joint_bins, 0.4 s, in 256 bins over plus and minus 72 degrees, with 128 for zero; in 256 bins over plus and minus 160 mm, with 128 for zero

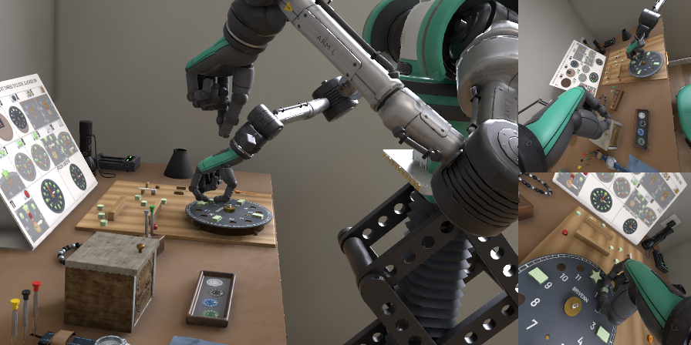R joints 30 52 -58 121 13 -76 73, 425 -174 810, -1 0 -100, 99 -17 -1, 3, tips 18 34 106, 19 58 108, 6 45 63, -10 43 56, -22 42 51. L joints 26 58 -1 124 87 -89 -15, 402 234 1062, -1 0 -100, -57 82 0, 0, tips 14 -41 123, 18 -52 126, 6 -44 68, -10 -42 60, -21 -40 54. Torso joints 291. Base. Camera 386 1011 1206, -5 -97 -26, -99 3 10

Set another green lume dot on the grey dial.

128 128 128 128 128 128 128 14 128 120 131 126 137 132 128 128 128 128 128 128 128 128 128 128 128 128 128 128 128 128 0 128 128 128 128 128 128 128 128 128 128 128 128 128 128 128 128 128 128 128
